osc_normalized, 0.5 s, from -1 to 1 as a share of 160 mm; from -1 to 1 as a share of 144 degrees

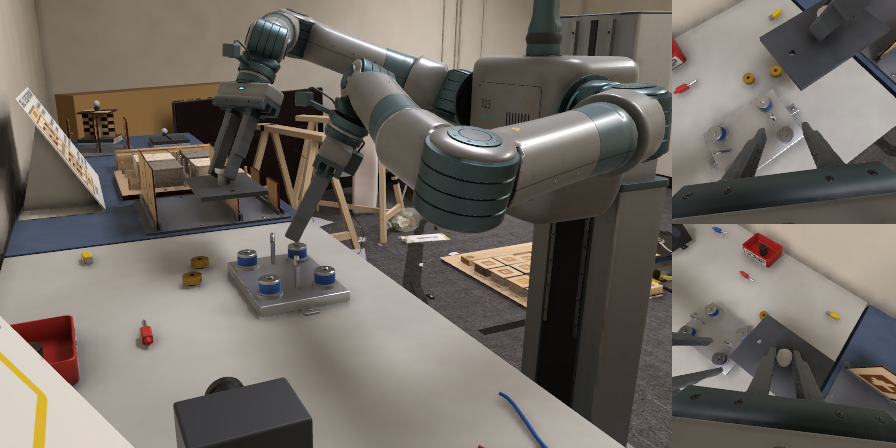R 643 -124 152, 43 26 -87, 51 -86 0, 29. L 549 13 77, 41 -19 -89, -43 -90 0, 66. Base. Camera 842 933 371, -35 -89 -29, -93 37 -1

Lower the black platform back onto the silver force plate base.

[-0.004, 0.011, -0.002, 0.000, 0.000, 0.000, 1.00, 0.033, 0.524, 0.266, 0.001, 0.005, 0.068, -0.24, 0.000, 0.000, 0.000]
